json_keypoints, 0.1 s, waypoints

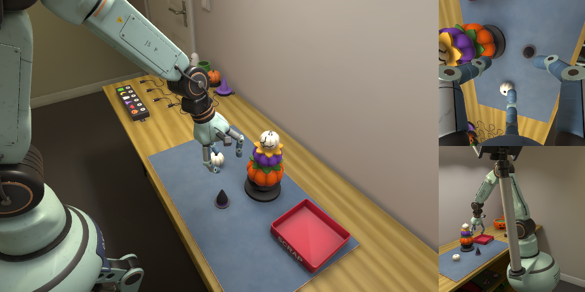R 439 -57 215, 28 -15 -95, -83 46 -32, 70, tips 0 -42 147, 38 22 146, -37 21 147. Base. Camera 147 -530 746, 38 65 -66, 86 -51 -1
{"arm": {"points": [405.4, -38.7, 328.9, 476.2, -78.0, 229.7, 401.9, -36.7, 200.9], "thumb": [0.0, -42.4, 146.8], "index": [37.5, 21.7, 146.2], "middle": [-37.1, 21.2, 146.6]}, "base": [0.0, 0.0, 0.000]}

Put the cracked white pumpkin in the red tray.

{"arm": {"points": [420.5, -33.3, 369.1, 498.4, -77.0, 277.0, 425.6, -36.6, 240.9], "thumb": [0.0, -42.7, 146.9], "index": [37.6, 21.9, 146.1], "middle": [-36.8, 21.2, 146.6]}, "base": [-0.1, -0.4, 0.000]}
